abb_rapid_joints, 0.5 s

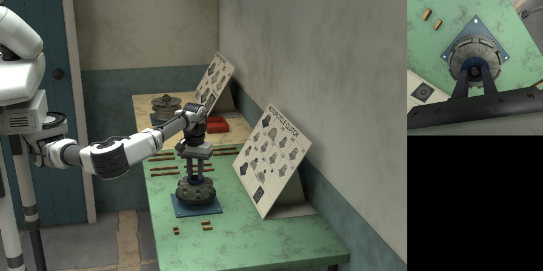R joints 61 101 -83 106 103 -94 -12, 713 -52 114, 0 0 -100, -86 51 0, 25. Torso joints 611. Base. Camera 483 -1480 848, 17 91 -38, 98 -18 -1
MoveAbsJ [60.6,101.2,-82.6,106.3,102.9,-93.9,-12.3], vmax, fine, tool0;
g_MoveTo 25.1;
Set_torso [610.8];
Set_base [0.0,0.0,0.0];

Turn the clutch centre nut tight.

MoveAbsJ [60.9,106.4,-86.5,106.1,106.7,-88.9,49.5], vmax, fine, tool0;
g_MoveTo 12.1;
Set_base [0.1,0.0,0.0];
